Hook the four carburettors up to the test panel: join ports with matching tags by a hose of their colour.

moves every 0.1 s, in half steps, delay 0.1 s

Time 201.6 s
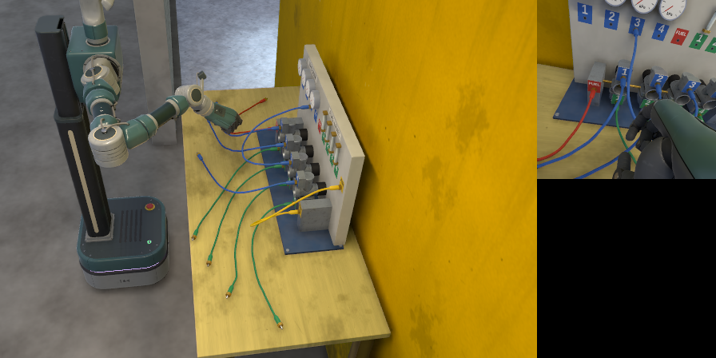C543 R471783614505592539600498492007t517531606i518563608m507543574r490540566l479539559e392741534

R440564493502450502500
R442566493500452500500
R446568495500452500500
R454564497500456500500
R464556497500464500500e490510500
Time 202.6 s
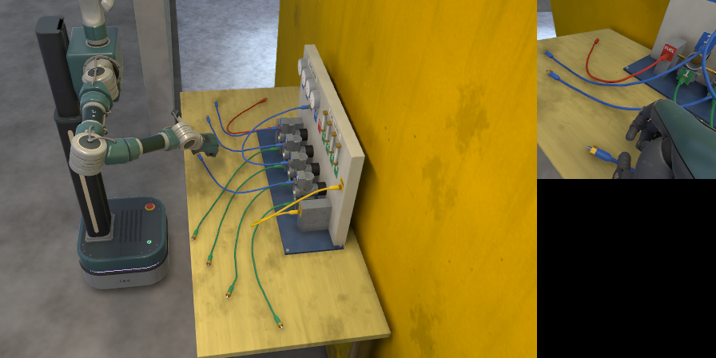C543 R450809611480592534586500552007t517531606i518563608m507543574r490540566l479539559e377747530

hold
hold
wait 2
R494508510500504500500t500498500i500502499
R490518518500508500500
R484532524500512500500
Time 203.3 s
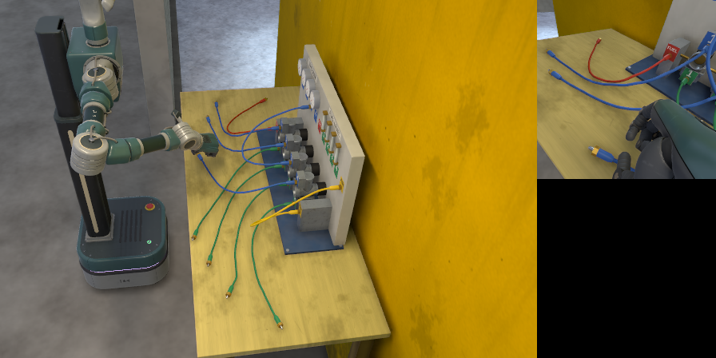C543 R450810613480592534586500552008t517530606i518564608m507543574r490540566l479539559e378747531

R482542526500512500500
R486542522500508500500
R492538514
R494532508
R496526504
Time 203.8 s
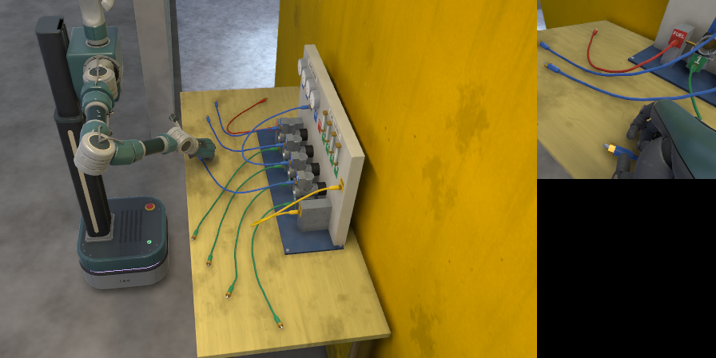C543 R447821618482592536589500545010t517529606i518565607m507543574r490540566l479539559e383747531

R498518502500500500500
R498512502
R498506502
hold
Rt500502500i500498500
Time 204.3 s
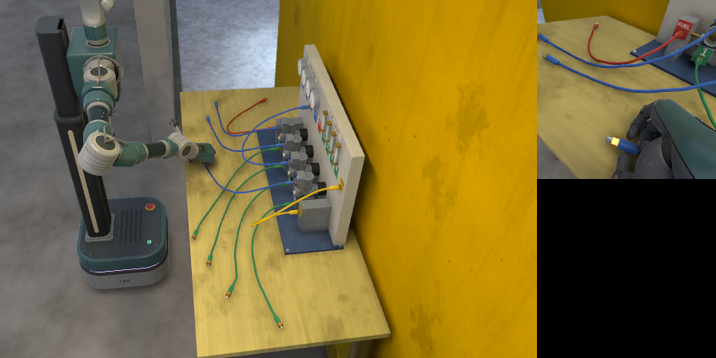C543 R447825618482591536589500545010t518529606i518565607m507543574r490540566l479539559e385747532

Rt500505500i500496500
Ri500496500
Ri501496500
Ri501496500
Rt500501500i501496500
